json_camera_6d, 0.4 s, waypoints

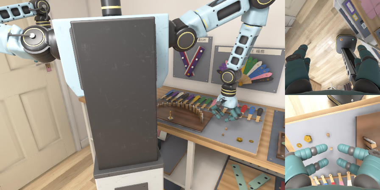R 382 119 847, 4 92 40, -68 -27 68, 18, tips 19 -17 109, 19 17 109, -19 17 109, -19 -17 109. L -440 -181 874, 5 92 39, 99 -11 13, 112, tips 19 66 131, 19 -66 131, -19 -66 131, -19 66 131. Base. Camera 1322, -5 -92 -40
{"right": {"position": [0.382, 0.119, 0.847], "rotation": [-0.733, 0.299, -0.611, -0.679, -0.268, 0.684], "gripper": 0.018, "thumb": [0.019, -0.017, 0.109], "index": [0.019, 0.017, 0.109], "middle": [-0.019, 0.017, 0.109], "ring": [-0.019, -0.017, 0.109]}, "left": {"position": [-0.440, -0.181, 0.874], "rotation": [-0.164, -0.381, 0.910, 0.985, -0.112, 0.131], "gripper": 0.112, "thumb": [0.019, 0.066, 0.131], "index": [0.019, -0.066, 0.131], "middle": [-0.019, -0.066, 0.131], "ring": [-0.019, 0.066, 0.131]}, "base": [0.000, 0.000, 0.000]}

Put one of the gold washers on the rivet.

{"right": {"position": [0.483, 0.147, 0.793], "rotation": [-0.780, 0.283, -0.559, -0.624, -0.283, 0.728], "gripper": 0.018, "thumb": [0.019, -0.017, 0.109], "index": [0.019, 0.017, 0.109], "middle": [-0.019, 0.017, 0.109], "ring": [-0.019, -0.017, 0.109]}, "left": {"position": [-0.439, -0.181, 0.874], "rotation": [-0.164, -0.381, 0.910, 0.985, -0.113, 0.131], "gripper": 0.112, "thumb": [0.019, 0.066, 0.131], "index": [0.019, -0.066, 0.131], "middle": [-0.019, -0.066, 0.131], "ring": [-0.019, 0.066, 0.131]}, "base": [0.000, 0.000, 0.000]}
